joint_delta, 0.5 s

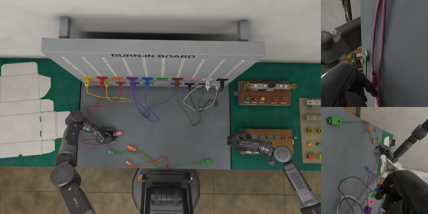R joints 10 75 -29 103 136 -45 -150, 411 -294 163, 73 34 -59, -43 90 0, 16, tips 17 25 106, 17 69 108, 7 44 74, -10 40 66, -21 39 60. L joints 52 42 -83 38 -46 99 -23, 396 299 11, 18 -79 -59, 97 22 0, 13, tips 15 -27 125, 15 -67 125, 6 -43 74, -10 -40 66, -21 -39 60. Torso joints 383. Base. Camera 383 61 1275, 13 -1 -99, 1 -100 1

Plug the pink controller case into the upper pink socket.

R500500500500500500500501m500500500r500500500l501500501 L500498500506500495505495t500497499i500505500m500500500r500500500l500500500 B500500500
